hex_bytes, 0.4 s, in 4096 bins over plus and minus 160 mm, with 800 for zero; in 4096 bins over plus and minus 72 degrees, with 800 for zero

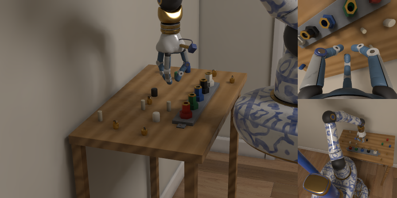R 54 540 1467, 0 100 1, -97 0 -24, 23, tips 0 -20 147, 17 10 146, -16 9 146. Base. Camera 625, -1 38 92, 100 3 0

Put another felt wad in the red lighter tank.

8EFBF08CA800800800D5C800800800800800800800800800800800800
